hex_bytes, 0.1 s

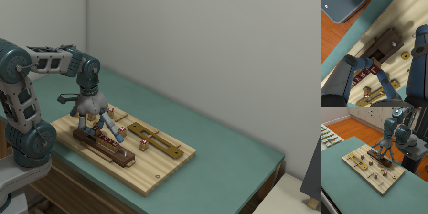R -146 853 1185, 12 99 11, 61 -16 78, 20, tips 0 -19 157, 116 0 145, 0 19 158, -119 0 142. Camera 956, 5 53 85, 100 -10 0

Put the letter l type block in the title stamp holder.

8017F9832800800800F8D800800800800800800800800800800800800
